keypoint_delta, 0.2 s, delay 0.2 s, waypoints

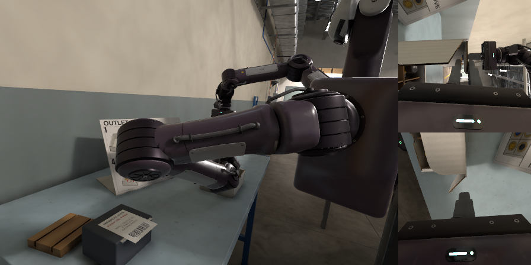R 126 179 987, 1 100 0, -92 1 40, 0. L 87 190 812, -8 -5 100, 10 -99 -4, 13. Base. Camera 391, 1 18 98, 100 -8 0

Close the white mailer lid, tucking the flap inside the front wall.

R500500501499500500499500500 L500465480492523504508537496 B500500500
